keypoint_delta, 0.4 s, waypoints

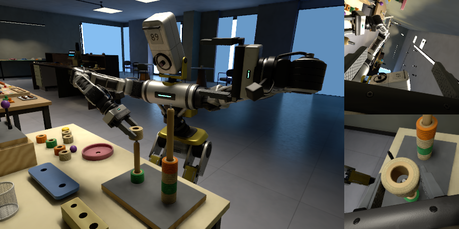R -132 295 756, 75 64 -17, -22 0 -97, 54. L 81 34 522, -86 -2 51, -5 -99 -13, 110. Base. Camera 533, 1 28 96, 100 -2 0

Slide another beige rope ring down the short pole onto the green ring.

R502577500497500490501500509 L500500500 B500500500
